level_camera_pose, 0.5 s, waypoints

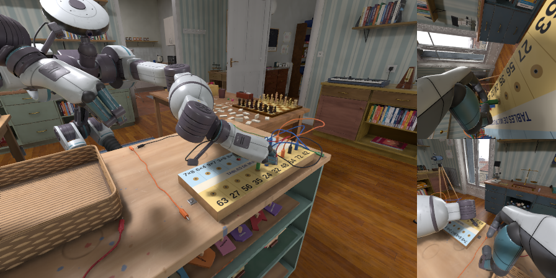R -226 144 423, 28 88 39, 82 0 -58, 11, tips 24 36 133, 26 81 135, 9 54 93. L 158 303 512, 47 63 61, -83 8 55, 0, tips 24 -44 134, 27 -69 136, 8 -54 93. Camera 372, -1 41 91, 100 2 0
R443536356528588539582500442011t500500500i500500500m500500500 L539576378547563561417508555000t500500500i500500500m500500500

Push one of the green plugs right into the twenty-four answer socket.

R444536356528588539582500442012 L540576378t502486493i503514492m500500494
